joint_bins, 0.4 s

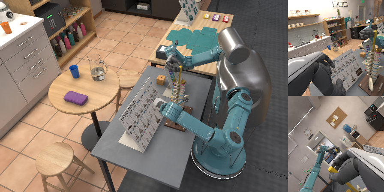R joints 61 18 -27 109 107 -62 60, 414 28 1165, -69 73 3, 73 69 -1, 12, tips 15 31 124, 24 58 126, 7 58 125. L joints 122 72 -85 89 131 -77 -4, 490 311 1118, -21 -43 -88, -82 57 -8, 25, tips 16 -18 107, 16 -75 108, 6 -43 74. Torso joints 220. Base. Camera 481 1079 1988, 10 -70 -71, -99 -11 -4

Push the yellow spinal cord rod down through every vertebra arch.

101 130 126 128 128 127 100 0 128 128 128 128 128 128 128 128 128 128 128 128 128 128 128 128 69 128 128 128 128 128 128 128 128 128 128 128 128 128
